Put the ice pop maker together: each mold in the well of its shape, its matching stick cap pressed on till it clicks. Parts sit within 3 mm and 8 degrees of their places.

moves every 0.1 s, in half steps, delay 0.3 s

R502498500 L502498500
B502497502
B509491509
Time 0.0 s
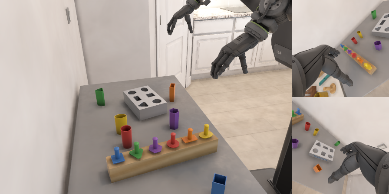C528 R536564524500600500401500486081t513490603i518589604m503590605r489590602l476588586e607514587 L559570416500600500599500514081t513510603i518411604m503410605r489410602l476412586e646512378

B518483518
R495504507 B527474526
B535467533
B541462539
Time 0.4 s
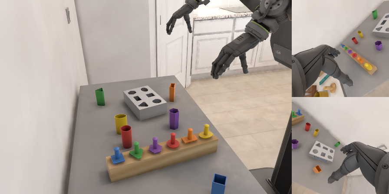C528 R534563522500600500401500485081t513490603i518589604m503590605r489590602l476588586e604514587 L559569415500600500599500515081t513510603i518411604m503410605r489410602l476412586e645512379

L498500504 B545458543
B546456545
B546457545
B544459543
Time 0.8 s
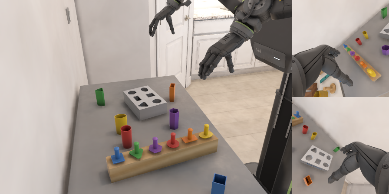C528 R512564521500600500403500474081t513490603i518589604m503590605r489590602l476588586e579514591 L548570416500600500597500526081t513510603i518411604m503410605r489410602l476412586e639512388

B541462539
B535467534
B528474527
B519481519
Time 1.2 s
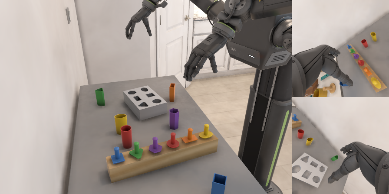C528 R487564514500600500408500462081t513490603i518589604m503590605r489590602l476588586e544514593 L537570415500600500592500538081t513510603i518411604m503410605r489410602l476412586e631512399

B510490510
hold
hold
hold
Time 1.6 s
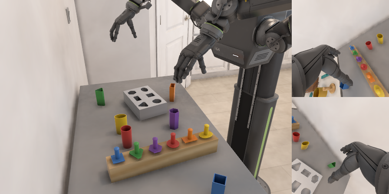C528 R473564509500600500411500455081t513490603i518589604m503590605r489590602l476588586e521514591 L530570414501600500589499545081t513510603i518411604m503410605r489410602l476412586e625512406

hold
hold
hold
hold
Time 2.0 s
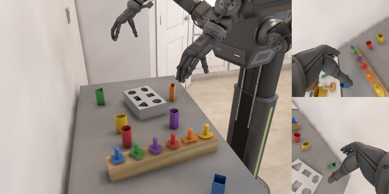C528 R475563508500600500411500455081t513490603i518589604m503590605r489590602l476588586e520514591 L532570414500600500589500545081t513510603i518411604m503410605r489410602l476412586e625512406

hold
hold
hold
hold
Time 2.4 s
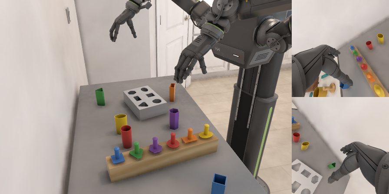C528 R474564508500600500411500455081t513490603i518589604m503590605r489590602l476588586e520514591 L531570414500600500589500545081t513510603i518411604m503410605r489410602l476412586e625512406

hold
Rr500499500
Ri501500500m501500500r500483501l501493503
Ri502500500r501456489l503469505
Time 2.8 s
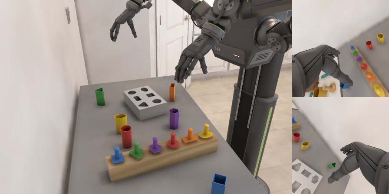C528 R474564508500600500411500455081t513490603i518589604m503590605r489590602l476588586e520514591 L531570414500600500589500545081t513510603i518411604m503410605r489410602l476412586e625512406

Rm502500500r502448464l506449488
Rr502466456l505456464
Rr501489468l504479461
Rl500498478
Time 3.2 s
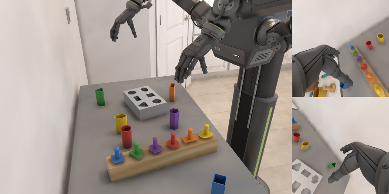C528 R474564508500600500411500455081t513490603i519589604m504590605r490555597l478566591e520514591 L531570414500600500589500545081t513510603i518411604m503410605r489410602l476412586e625512406

Rr500500496l500501493
hold
R501496506500502500500r500500499
R495494515498506500500l500500499
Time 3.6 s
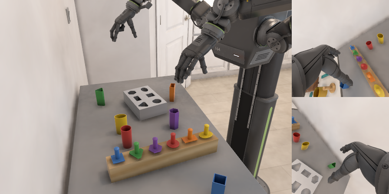C528 R474564508500600500411500455081t513489603i520589604m505590605r491533557l482533552e520514591 L531570414500600500589500545081t513510603i518411604m503410605r489410602l476412586e625512406

R489488529494512501500e510500519
R483484548490518501500e517500532
R476480565486524499500e525502546
R474478581482530498500e532508557
R471476593476536496500e537516567
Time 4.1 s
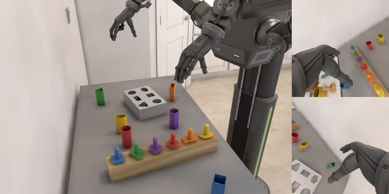C528 R473563510500600499409499458081t513489603i520589604m505590605r492533556l482533550e521514592 L531570414500600500589500545081t513510603i518411604m503410605r489410602l476412586e625512406

R472480603471540495500e542524574
R477486609465544493500e546534580
R483494608461546490500e546548582
R490506601454544484500e542566580
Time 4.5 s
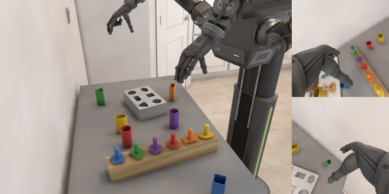C528 R468560523500599488404496474081t513489603i520589604m505590605r491533556l482533550e526516602 L531570414500600500589500545081t513510603i518411604m503410605r489410602l476412586e625512406

R495518587450542481500e538580575
R497530569446536479500e529596565
R499542546445530475500e517608553
R500552520449520475500e502618536
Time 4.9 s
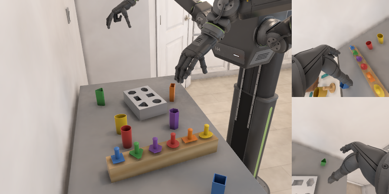C528 R465558541499594465400499501081t513489603i520589604m505590605r491533556l482533550e535524617 L531570414500600500589500545081t513510603i518411604m503410605r489410602l476412586e625512406

R499558492455510474500e481618514
R500558460461498476500e465616491
R505556425470486477500e445618469
R511548392476476482500e428602445
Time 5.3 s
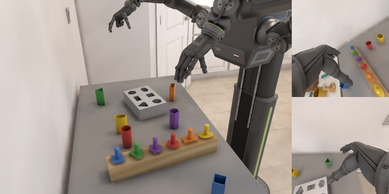C528 R464564550501577436403516517081t513489603i520589604m505590605r491533556l482533550e539543627 L531570414500600500589500545081t513510603i518411604m503410605r489410602l476412586e625512406

R520534361485466487500e416580424
R532518338493458493500e408546409
R547502326502454500500e405518393
R561488323509452507500e408490383
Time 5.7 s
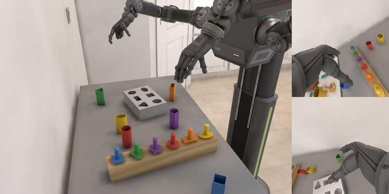C528 R464574539515560422406532507081t513489603i520589604m505590605r491533556l482533550e531563624 L531570414500600500589500545081t513510603i518411604m503410605r489410602l476412586e624512406

R571478330518452514500e415462376
R577474344524452520500e427436377
R577474362529456527500e444418379 Le498498500
R573474384533462533500e461402387
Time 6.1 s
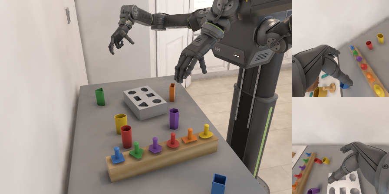C528 R471576509536559428408534482081t513489603i520589604m505590605r491533556l482533550e514569607 L531570414500600500589500545081t513510603i518411604m503410605r489410602l476412586e625512406

R565476407536468537500e477392396
R553478428538474540500e492390404
R539480446538480542500e507388413
R524480463536486543500e518394424
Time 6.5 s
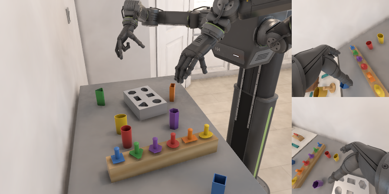C528 R484572484544575451411527462081t513489603i520589604m505590605r491533556l482533550e503556586 L531570414500600500589500545081t513510603i518411604m503410605r489410602l476412586e625512406

R512478477534490541500e528398437
R503476488530494537500e531412447
R498476496525498534500e532424457
R494478501521500530500e531438465
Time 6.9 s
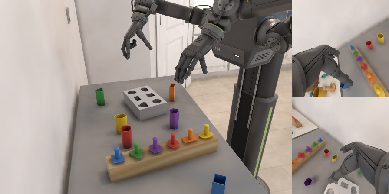C528 R491570473529593476412515455081t513489603i520589604m506590605r491533556l482533550e503536570 L531570414500600500589500545081t513510603i518411604m503410605r489410602l476412586e625512406

R492480503519502524500e527450471
R494484505514502519500e522464480
R496488504e515478486
R498492504503500506500
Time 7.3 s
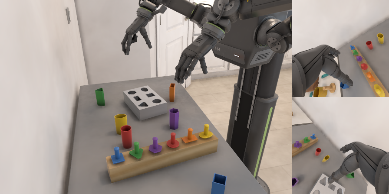C528 R490566472509599493411505454081t513489603i520589604m505590605r491533556l482533550e508522562 L531570413500600500589500545081t513510603i518411604m503410605r489410602l476412586e625512406

hold
hold
hold
hold
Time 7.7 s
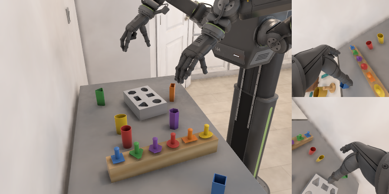C528 R488564472501600500411500455081t513489603i520589604m506590605r491533556l482533550e511517560 L531570413500600500589500545081t513510603i518411604m503410605r489410602l476412586e625512406

R502500502
hold
R504500504
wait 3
R496516498t500502501i500495501m500498500e501498490
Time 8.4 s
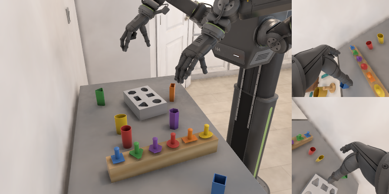C528 R488564472500600500411500455081t513489603i520589604m506590605r491533556l482533550e511517560 L531570413500600500589500545081t513510603i518411604m503410605r489410602l476412586e625512406

R487538491500504500500t500507501i500492501m500492500e502498478
R476570480500508500500t500511501m500488500e496510462
R469594473500514500500t500507500i500495500m500495500
R467610471500518500500t500505500i500496500m500495500
R467616471500522502500t500506501i500496500m500496500r500500499
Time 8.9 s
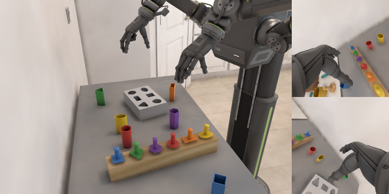C528 R488567472500600500410500456080t513492604i520584605m505587605r491533556l482533550e511516559 L531570414500600500589500545081t513510603i518411604m503410605r489410602l476412586e625512406

R467620471500522502500t500517500i500491500m500490499r500500498l500500498
R467620471500522502500t499500500i500499500m500499500r500501500l501500500
R469620471498520502500t500495499i500502500r500500501l500500501
R467620471498522502500r500500501l500500501
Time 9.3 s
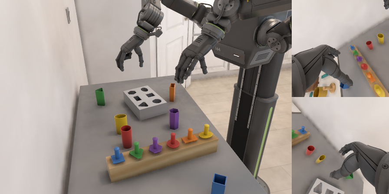C528 R481585467501600500406501465063t513502605i520578605m505578605r492533556l482533550e509523550 L531570413500600500589500545081t513510603i518411604m503410605r489410602l476412586e625512406

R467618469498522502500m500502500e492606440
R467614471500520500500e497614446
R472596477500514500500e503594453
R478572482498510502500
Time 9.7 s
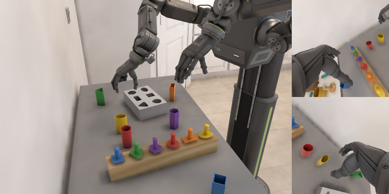C528 R475606461500600501403500477061t513503604i520576605m505576605r492534556l482533550e506536538 L531570413500600500589500545081t513510603i518411604m503410605r489410602l476412586e625512406

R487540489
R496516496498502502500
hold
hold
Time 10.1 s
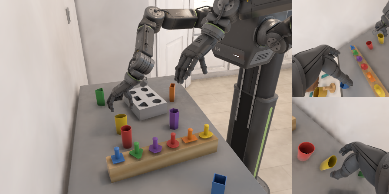C528 R470623456501600501401501487063t513502604i520577605m505577605r492534556l482533550e506552530 L531570413500600500589500545081t513510603i518411604m503410605r489410602l476412586e625512406

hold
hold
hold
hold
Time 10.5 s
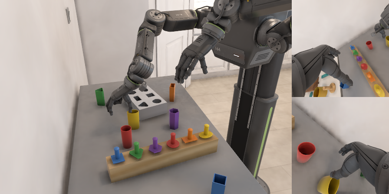C528 R469626455500600500401500488063t513502604i520577605m505577605r492534556l482533550e506554529 L531570413500600500589500545081t513510603i518411604m503410605r489410602l476412586e625512406

R500498504
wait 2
R513496513
R526492521
R546488534500502500500
R558488540500504498500
R556498539
R543506530500504500500
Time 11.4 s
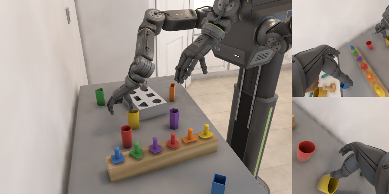C528 R471625457499600500401500488063t513502604i520577605m505577605r492534556l482533550e506553530 L531570413500600500589500545081t513510603i518411604m503410605r489410602l476412586e625512406

R526510518
hold
hold
hold
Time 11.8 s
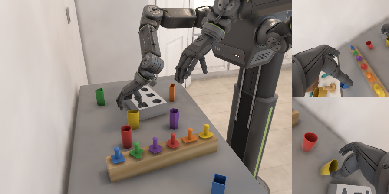C528 R480624462500600500401500490063t513502604i520577605m505577605r492534556l482533550e504550535 L531570414500600500589500545081t513510603i518411604m503410605r489410602l476412586e625512406

hold
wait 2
R500516502e503504492
R500536500500498498500t500505500i500498500m500497500
R502548500t500507500i500495500m500495500
